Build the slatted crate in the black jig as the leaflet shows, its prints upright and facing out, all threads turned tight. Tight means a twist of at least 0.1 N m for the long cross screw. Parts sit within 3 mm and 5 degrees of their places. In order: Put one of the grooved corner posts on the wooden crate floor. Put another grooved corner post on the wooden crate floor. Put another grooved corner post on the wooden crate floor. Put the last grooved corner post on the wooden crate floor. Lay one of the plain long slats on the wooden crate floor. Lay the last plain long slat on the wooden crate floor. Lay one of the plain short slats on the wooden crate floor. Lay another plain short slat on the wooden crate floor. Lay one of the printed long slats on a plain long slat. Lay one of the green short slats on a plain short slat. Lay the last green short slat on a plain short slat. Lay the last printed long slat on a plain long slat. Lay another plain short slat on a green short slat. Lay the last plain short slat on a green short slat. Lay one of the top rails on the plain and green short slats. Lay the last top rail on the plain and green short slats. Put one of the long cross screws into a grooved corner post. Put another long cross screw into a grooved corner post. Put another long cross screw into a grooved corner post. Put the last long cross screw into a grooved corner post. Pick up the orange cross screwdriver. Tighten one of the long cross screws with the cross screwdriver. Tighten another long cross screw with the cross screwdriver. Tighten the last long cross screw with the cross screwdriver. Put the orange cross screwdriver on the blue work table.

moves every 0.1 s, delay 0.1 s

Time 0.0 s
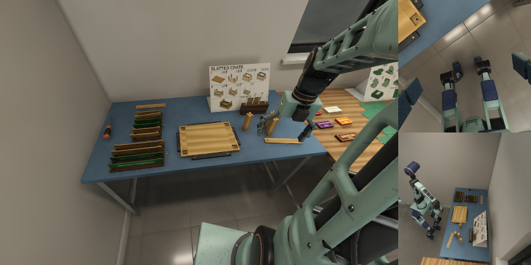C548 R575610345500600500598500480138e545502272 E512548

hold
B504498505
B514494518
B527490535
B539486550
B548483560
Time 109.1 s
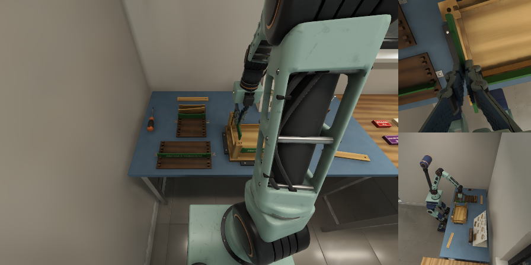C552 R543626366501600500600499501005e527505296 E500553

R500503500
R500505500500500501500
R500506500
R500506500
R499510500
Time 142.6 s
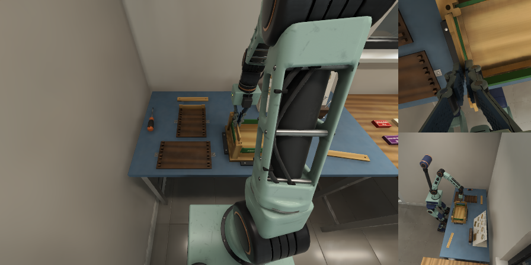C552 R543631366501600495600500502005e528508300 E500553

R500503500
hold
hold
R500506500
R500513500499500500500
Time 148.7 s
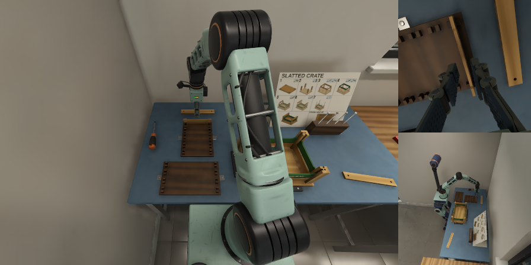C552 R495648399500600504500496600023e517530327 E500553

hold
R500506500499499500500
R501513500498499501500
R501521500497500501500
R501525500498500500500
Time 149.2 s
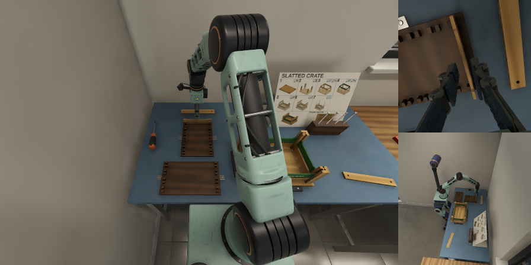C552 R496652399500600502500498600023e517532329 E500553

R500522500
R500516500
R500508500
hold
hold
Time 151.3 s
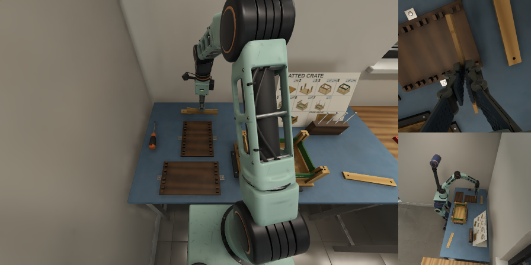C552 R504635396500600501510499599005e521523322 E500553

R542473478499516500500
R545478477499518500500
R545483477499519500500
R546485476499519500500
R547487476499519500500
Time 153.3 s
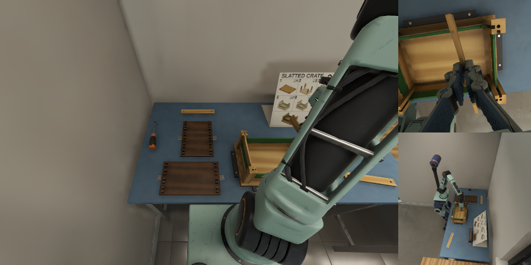C552 R606616344500600500599500511005e548505291 E500553

R541514479500507499500
R530519485500504499500
R516518492
R505516497
R500509499
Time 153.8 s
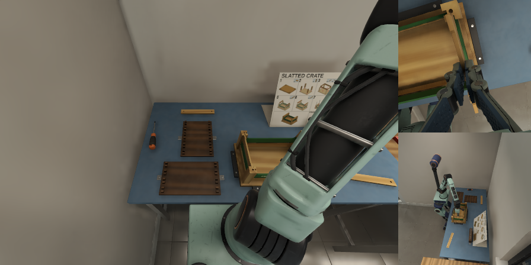C552 R622624335499600500600501501005e557509296 E500553

R499503500
hold
hold
R500503500
R500505500
R500506500
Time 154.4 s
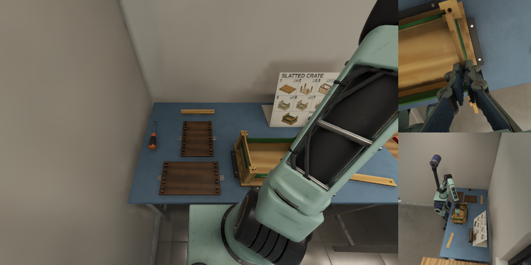C552 R622626335500600500600500501005e558510297 E500553

R499506500
R499509500
R500512500
R500509500
hold
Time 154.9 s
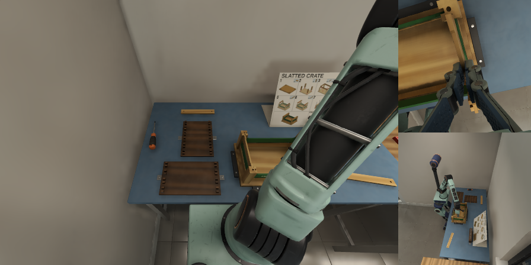C552 R622631335500600500600500501005e559511299 E500553

hold
hold
R501507500
R500513500
R500515500
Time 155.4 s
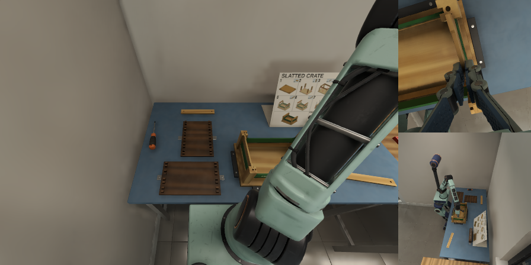C552 R622633335500600500600500501005e560512300 E500553

R500513499
R500508499500501500500
R499503500
hold
hold
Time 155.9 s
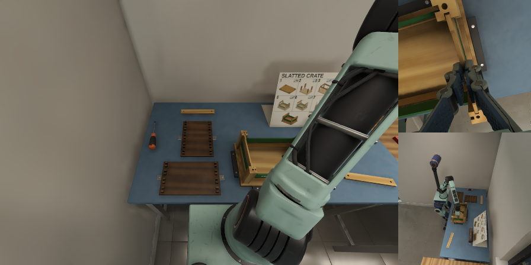C552 R622638335500600500600500500005e562513302 E500553

hold
R500500500500500500514
hold
hold
hold
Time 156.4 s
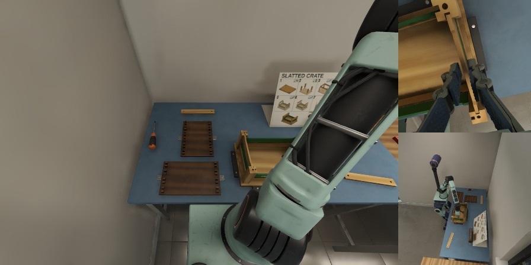C552 R621638335500600500600500500020e562513302 E500553

R500496500
R500486500
R497477503500499500540
R488473510500498500500
R476477518500496500500
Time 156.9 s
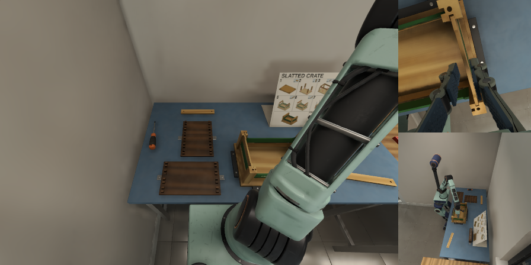C552 R620631336500600500600500501024e559511300 E500553

R464485526500493500500
R457493531499491500500
R455498533499489500500
R455500533500487501500
R455500533500484501500
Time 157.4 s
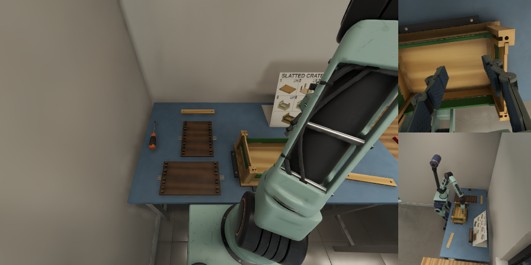C552 R599626351501600500598500517060e549508298 E500553

R456500532500483500500
R455501533500482500500
R454501533501481501500
R454500533500481501500
R454500533500482501500e486507514
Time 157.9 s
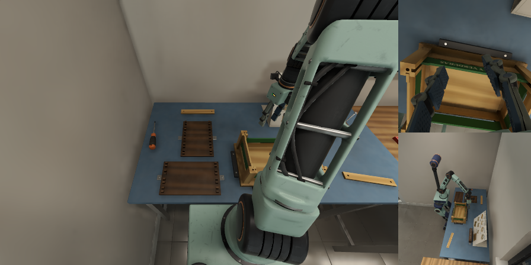C552 R575626369500600500587500549060e543509302 E500553

R455500534501482500500
R455501533501482500500
R456500532500482501500
R455502533500482501500
R454503533501482501500
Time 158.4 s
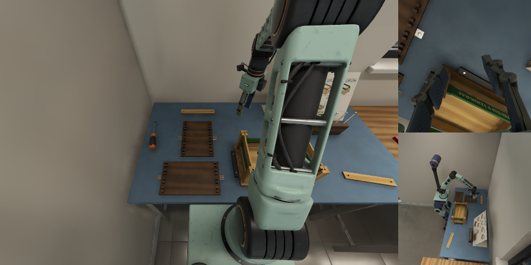C552 R550625387500600499566501575060e536513310 E500553

R455504533501482500500
R455506533501482500500
R455509533501482501500
R456511532501481501500
R457513532501482500500
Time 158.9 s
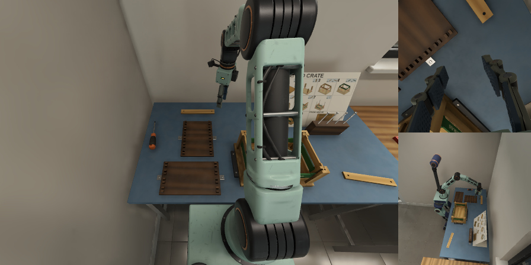C552 R525629404500600500537500593060e529523322 E500553

R456516532501483500500
R457522530501485500500
R462528528501486501500
R466534525501488501500
R474541520501491500500
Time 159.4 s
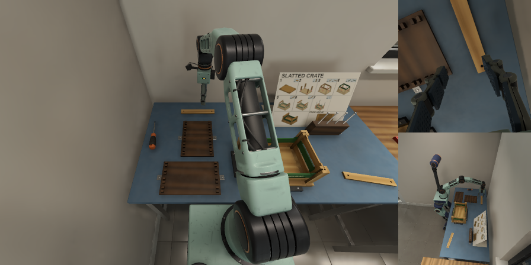C552 R503640420500600499508501600060e521542337 E500553

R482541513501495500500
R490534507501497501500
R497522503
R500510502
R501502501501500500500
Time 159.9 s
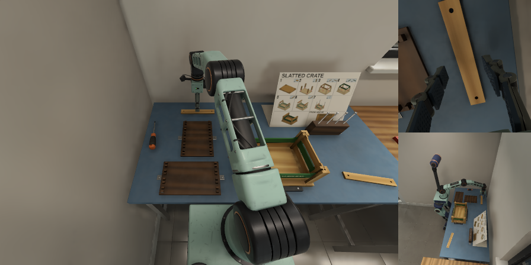C552 R496657425500600500500500600060e516560344 E500553

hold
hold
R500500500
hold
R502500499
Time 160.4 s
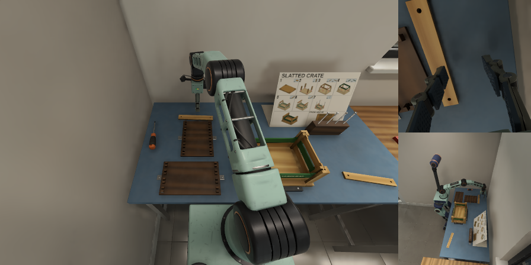C552 R496657425500600500500500600060e516560344 E500553

R510500494
R520500489500501500500
R533500482500504500500e513472491
R542500477500506500500
R546499474499506500500
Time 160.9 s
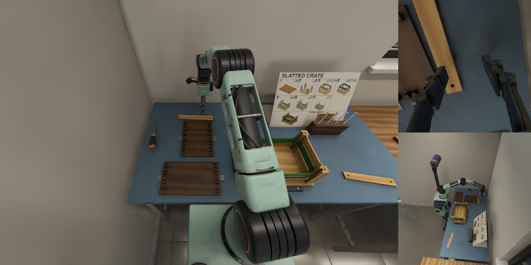C552 R507658419500600501504499600060e520552342 E500553

R544499476499505500494
R532500482499503500500
R522501488500502500500
R510500494
hold
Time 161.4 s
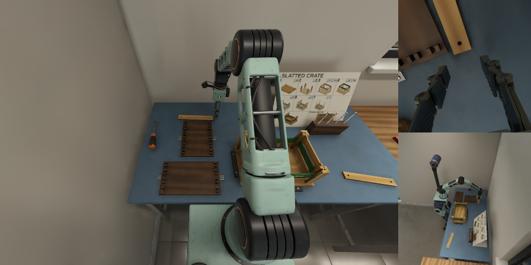C552 R525658410499600501510499599054e530540336 E500553

R499500500499500499500
hold
hold
hold
R490500501
